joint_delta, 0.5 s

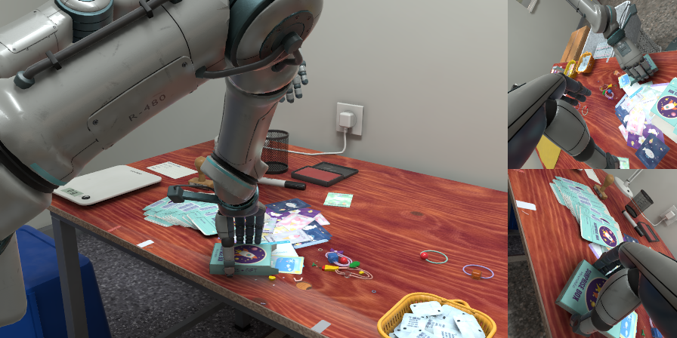R joints 124 11 42 110 71 15 -130, 463 87 716, 0 0 -100, 53 85 0, 70, tips 15 3 123, 21 88 122, 4 88 123, -12 88 120, -28 81 106. L joints 121 26 42 38 27 -115 -68, 637 228 959, 18 -2 -98, 28 96 3, 93, tips 15 10 122, 21 -104 119, 4 -105 123, -12 -105 119, -28 -102 98. Torso joints 638. Camera 101 -630 1139, 47 83 -32, 87 -49 -1

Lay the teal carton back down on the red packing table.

R500499499500503499498512t500492500i500510499m500509500r500508500l501506498 Li500500500m500500500r500500500l501500500
